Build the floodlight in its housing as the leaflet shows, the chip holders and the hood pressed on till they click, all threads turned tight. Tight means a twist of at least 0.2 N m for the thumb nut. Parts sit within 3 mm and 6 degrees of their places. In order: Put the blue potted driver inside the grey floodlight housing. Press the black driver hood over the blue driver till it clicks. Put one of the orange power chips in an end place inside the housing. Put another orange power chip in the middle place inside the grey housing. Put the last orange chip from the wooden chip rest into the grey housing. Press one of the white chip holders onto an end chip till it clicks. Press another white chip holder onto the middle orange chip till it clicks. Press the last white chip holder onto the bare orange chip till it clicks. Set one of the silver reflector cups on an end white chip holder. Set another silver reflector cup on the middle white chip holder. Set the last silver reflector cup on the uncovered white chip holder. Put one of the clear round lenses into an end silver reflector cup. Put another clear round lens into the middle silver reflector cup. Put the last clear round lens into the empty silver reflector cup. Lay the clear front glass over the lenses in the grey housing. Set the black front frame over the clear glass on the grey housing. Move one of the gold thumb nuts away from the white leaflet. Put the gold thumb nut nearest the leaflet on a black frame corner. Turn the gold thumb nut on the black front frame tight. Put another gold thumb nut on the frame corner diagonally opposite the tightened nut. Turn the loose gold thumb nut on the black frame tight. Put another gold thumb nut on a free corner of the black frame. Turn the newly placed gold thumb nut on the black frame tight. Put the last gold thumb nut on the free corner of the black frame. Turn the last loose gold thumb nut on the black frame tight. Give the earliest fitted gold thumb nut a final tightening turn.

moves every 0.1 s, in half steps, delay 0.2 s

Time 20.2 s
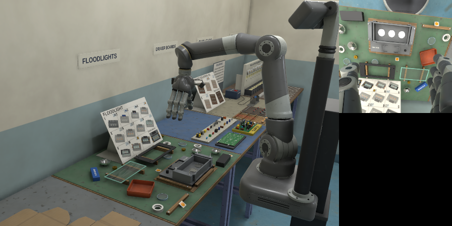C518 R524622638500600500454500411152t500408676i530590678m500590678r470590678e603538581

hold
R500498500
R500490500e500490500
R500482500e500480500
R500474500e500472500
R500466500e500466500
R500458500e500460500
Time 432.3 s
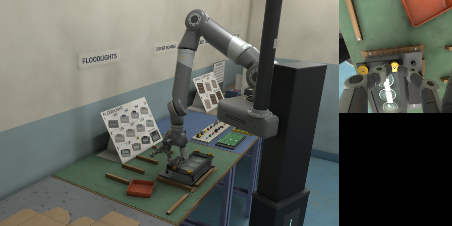C518 R517681616500600501423500564009t500482676i530622659m500513678r470624657e537519642

Rt500504499i500503498m500492497r500498502
Rt500504498i500503497m500491496r500498502
Rt500504499i500502498m500490496r500495504
Rt500505498r500498502
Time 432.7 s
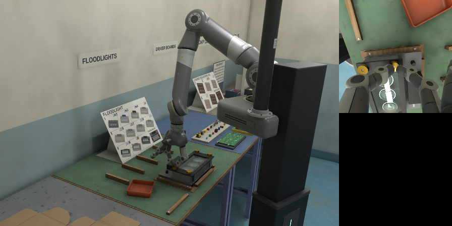C518 R517681616500600501423500564002t500486674i530618663m500511677r470621660e537519642

R502500499500524500500t500506498i500496503m500488495
R502500499500564500500i500495504m500487495r500502498
R503502501500590500500t500507497i500495504m500486494e506506513
R504502500500596500500i500496503m500485493
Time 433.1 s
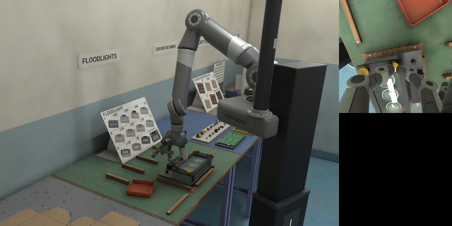C518 R517681616500600501433499574002t500486674i530618663m500511677r470617664e537519642

R504502498498596501500t500508497m500484493r500502498e509508516
R504502498500596500500t500509496m500483492
R504502498500596500500t500510496i500498501m500482491r500504497e508508514
R503502497500596500500i500498501m500481490r500504497
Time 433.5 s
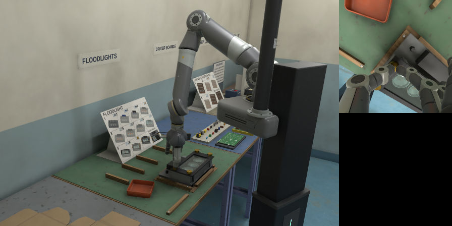C518 R517681616500600500500500600002t500486674i530613666m500511677r470613667e538520644

R501502497501596502500t500511495i500498501m500480490e506508513
R501502497501596502500t500512494i500498501m500479489r500502498
R501502497500596500500m500478488
R498502496500596500500t500513494m500477488r500501499e505508511
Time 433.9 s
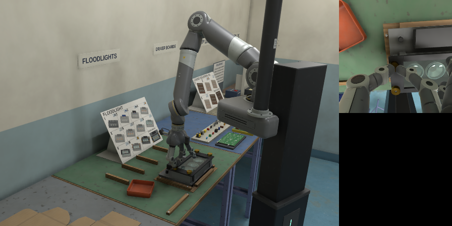C518 R518681616500600501567499574001t500486674i530611668m500511677r470614666e540521647

R498502496500590500500t500514493i500499501m500476487
R499502498498556501500t500515493i500498501m500474486
hold
R497502499500504500500t500516492i500498501m500472485r500503498
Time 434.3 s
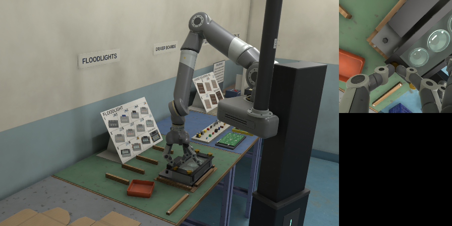C518 R518681616500600501599499517002t500486674i530609668m500511677r470611668e541522649

hold
Rt500518491i500498501m500470483
R499502498500506500500
R499502498500540500500t500519491i500498502m500468482r500499500
